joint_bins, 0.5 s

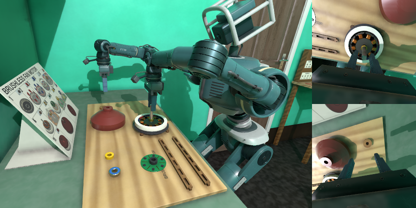R joints 102 38 -91 67 -84 100 -149, 569 -273 140, 0 1 -100, -2 -100 -1, 60. L joints 114 10 -101 98 -67 81 -96, 384 -33 116, 0 0 -100, 0 -100 0, 34. Torso joints 268. Base. Camera 611 671 431, -31 -87 -38, -95 31 5

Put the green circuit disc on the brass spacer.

128 128 128 128 128 128 128 140 135 154 136 134 133 144 113 101 128 128 128 128
